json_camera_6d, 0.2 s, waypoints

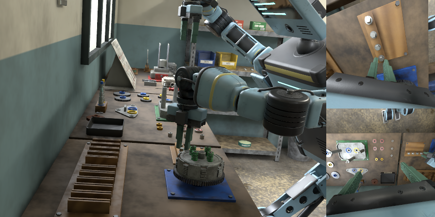R 95 -264 1418, -8 97 24, 27 25 -93, 110. L 61 112 1153, -9 96 25, 88 20 -43, 16. Base. Camera 434, 8 -97 -24
{"right": {"position": [0.095, -0.264, 1.418], "rotation": [0.959, 0.014, 0.282, 0.270, 0.251, -0.930], "gripper": 0.110}, "left": {"position": [0.061, 0.112, 1.153], "rotation": [0.463, -0.182, 0.868, 0.882, 0.196, -0.429], "gripper": 0.016}, "base": [0.000, 0.000, 0.000]}

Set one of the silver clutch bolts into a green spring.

{"right": {"position": [0.095, -0.264, 1.418], "rotation": [0.959, 0.014, 0.282, 0.270, 0.251, -0.930], "gripper": 0.110}, "left": {"position": [0.062, 0.126, 1.156], "rotation": [0.463, -0.182, 0.867, 0.882, 0.196, -0.429], "gripper": 0.016}, "base": [0.000, 0.000, 0.000]}
